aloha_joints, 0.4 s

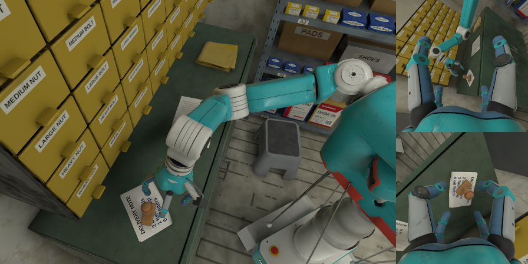R joints 67 38 -27 83 55 -107 73, 601 -246 937, 29 4 -95, 78 -58 22, 75, tips 0 -44 123, 44 0 123, 0 44 123, -44 0 123. L joints 45 18 6 97 -72 93 -151, 446 106 1044, -20 -98 -7, -92 21 -32, 126, tips 0 73 123, 73 0 123, 0 -73 123, -73 0 123. Torso joints 347. Camera 666 -7 1545, -30 -50 -81, -89 45 4
[0.787, 0.310, 0.111, 1.697, -1.258, 1.629, -2.639, 1.00, 0.000, 0.073, 0.123, 0.073, 0.000, 0.123, 0.000, -0.073, 0.123, -0.073, 0.000, 0.123, 1.176, 0.667, -0.464, 1.443, 0.953, -1.870, 1.269, 0.59, 0.000, -0.044, 0.123, 0.044, 0.000, 0.123, 0.000, 0.044, 0.123, -0.044, 0.000, 0.123, 0.347]

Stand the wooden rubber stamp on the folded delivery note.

[0.787, 0.310, 0.111, 1.697, -1.258, 1.629, -2.638, 1.00, 0.000, 0.073, 0.123, 0.073, 0.000, 0.123, 0.000, -0.073, 0.123, -0.073, 0.000, 0.123, 1.037, 0.799, -0.487, 1.892, 0.938, -1.748, 1.514, 0.60, 0.000, -0.044, 0.123, 0.045, 0.000, 0.123, 0.000, 0.045, 0.123, -0.044, 0.000, 0.123, 0.347]
